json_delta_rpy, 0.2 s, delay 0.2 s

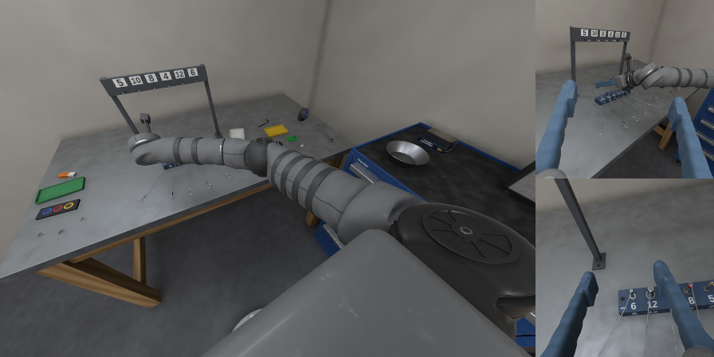R 830 17 129, 87 -5 -49, -5 -100 0, 77. L 513 317 323, 61 -79 -9, -79 -61 0, 124. Camera 87 -42 566, 58 -36 -73, -53 -85 0

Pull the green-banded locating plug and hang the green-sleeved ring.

{"right": {"position": {"x": 2.5, "y": -0.8, "z": -19.4}, "rotation": {"roll": -0.1, "pitch": 0.0, "yaw": -1.3}, "grip": 0.16}}
